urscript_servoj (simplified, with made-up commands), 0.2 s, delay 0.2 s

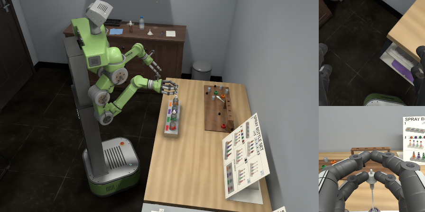R joints -15 -48 39 135 -35 -69 150, 444 -283 245, 87 -49 -10, -49 -87 -1, 0, tips 18 -8 146, 18 5 146, -18 11 147, -18 -13 147. L joints 0 -53 88 86 27 -103 130, 499 218 105, 58 9 -81, 15 -99 0, 126, tips 18 74 147, 18 -74 147, -18 -74 147, -18 74 147. Torso joints 667. Base. Camera -202 -1494 1254, 31 70 -65, 92 -39 2
right: servoj([-0.2552, -0.8426, 0.6844, 2.3630, -0.6082, -1.2104, 2.6246])
right: rq_move(255)
right: set_thumb([0.018, -0.008, 0.146])
right: set_index([0.018, 0.005, 0.146])
right: set_middle([-0.018, 0.011, 0.147])
right: set_ring([-0.018, -0.013, 0.147])
left: servoj([-0.0087, -0.9212, 1.5299, 1.5015, 0.4668, -1.7992, 2.2687])
left: rq_move(0)
left: set_thumb([0.018, 0.074, 0.147])
left: set_index([0.018, -0.074, 0.147])
left: set_middle([-0.018, -0.074, 0.147])
left: set_ring([-0.018, 0.074, 0.147])
set_torso([0.667])
set_base([0.000, 0.000, 0.0000])

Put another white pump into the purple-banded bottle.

right: servoj([-0.2464, -0.8542, 0.5591, 2.3275, -0.7437, -1.0818, 2.7584])
right: set_thumb([0.018, -0.006, 0.145])
right: set_index([0.018, 0.002, 0.145])
right: set_middle([-0.018, 0.005, 0.145])
right: set_ring([-0.018, -0.007, 0.145])
left: servoj([-0.0087, -0.9222, 1.5298, 1.5023, 0.4662, -1.7990, 2.2681])
set_torso([0.665])
set_base([0.000, 0.000, -0.0002])
